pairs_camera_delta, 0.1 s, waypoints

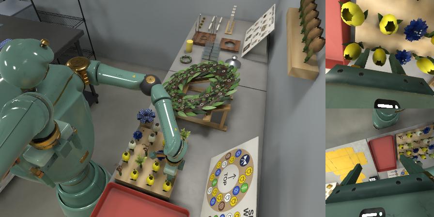R -266 149 594, 1 67 75, 35 -70 62, 110. L 40 279 963, -3 64 77, 34 -71 61, 57. Base. Camera 971, -1 -67 -75

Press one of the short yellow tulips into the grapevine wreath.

R: position x=+0 y=+0 z=+0 | L: position x=+1 y=-10 z=-12 rotation rx=+0.1 ry=+2.2 rz=+2.5 | base forward=+0 left=+0 turn_left=+0.0
